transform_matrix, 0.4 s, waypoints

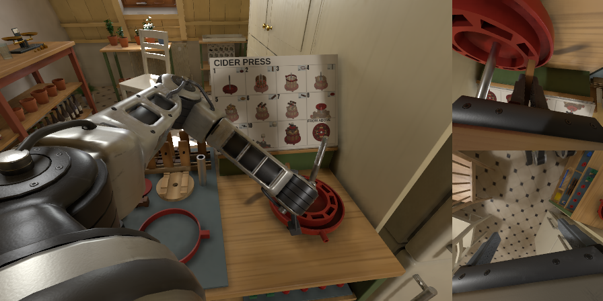R 368 -283 423, 0 0 -100, 0 100 0, 110. L 489 304 93, 59 49 -64, -63 77 1, 11. Base. Head 52 37. Camera 94 68 533, 50 63 -60, 78 -62 0
right matrix: -1.000 0.000 0.001 0.368 0.000 1.000 0.001 -0.283 -0.001 0.001 -1.000 0.423; gripper: 0.110
left matrix: -0.499 -0.635 0.590 0.489 -0.405 0.773 0.488 0.304 -0.766 0.005 -0.643 0.093; gripper: 0.011
base: 0.000 0.000 0.000
head: 0.900 0.640

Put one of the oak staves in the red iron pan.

right matrix: -1.000 0.000 0.000 0.369 0.000 1.000 0.000 -0.283 0.000 0.000 -1.000 0.423
left matrix: -0.490 -0.639 0.594 0.489 -0.403 0.769 0.496 0.304 -0.773 0.004 -0.634 0.092; gripper: 0.000
